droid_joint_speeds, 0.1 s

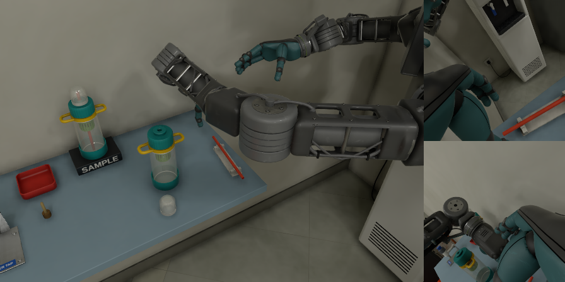R joints 58 42 -63 136 21 -58 132, 456 50 256, 18 92 -35, 98 -20 -1, 96, tips 15 -12 123, 21 106 124, 4 106 125, -13 106 121. L joints 91 27 -95 64 129 -91 -96, 557 118 112, -2 1 -100, 67 74 0, 61, tips 15 -9 125, 24 -85 125, 6 -85 126, -10 -40 66. Torso joints 255. Base. Camera 231 874 727, 31 -70 -65, -92 -40 0

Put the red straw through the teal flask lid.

[0.00, -0.01, 0.00, -0.01, -0.01, 0.00, 0.00, 0.00, 0.000, 0.000, 0.000, 0.000, 0.000, 0.000, 0.000, 0.000, 0.000, 0.000, 0.000, 0.000, -0.19, -0.14, 0.00, -0.14, -0.11, 0.12, -0.08, 0.60, 0.000, 0.000, 0.000, 0.000, 0.000, 0.000, 0.000, 0.000, 0.000, 0.000, 0.000, 0.000, 0.000, 0.000, 0.000, 0.00]
